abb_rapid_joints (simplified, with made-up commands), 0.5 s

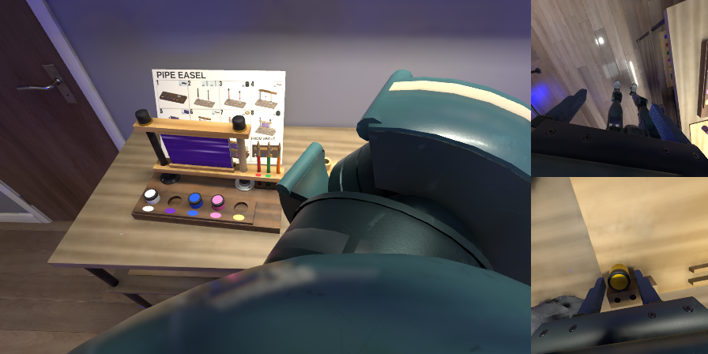R joints 120 122 -129 35 -88 70 -25, -56 -783 47, 0 0 -100, 84 54 0, 50. L joints 104 50 -87 119 -75 98 -109, 376 180 337, 0 0 -100, 0 -100 0, 110. Torso joints 508. Base. Head -56 48. Camera 73 -65 594, 37 -55 -75, -83 -56 0
T_ROB_R: MoveAbsJ [119.8,121.8,-129.3,34.5,-87.7,70.1,-24.9], v10, fine, tool0;
T_ROB_R: g_MoveTo 50.3;
T_ROB_L: MoveAbsJ [104.4,49.7,-86.6,118.8,-74.8,97.9,-109.5], v10, fine, tool0;
T_ROB_L: g_MoveTo 110.0;
Set_torso [508.0];
Set_base [0.0,0.0,0.0];
Set_head [-55.9,48.2];

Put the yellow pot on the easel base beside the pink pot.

T_ROB_R: MoveAbsJ [122.9,121.3,-131.7,31.8,-88.0,69.5,-26.3], v30, fine, tool0;
Set_base [0.1,0.1,0.0];
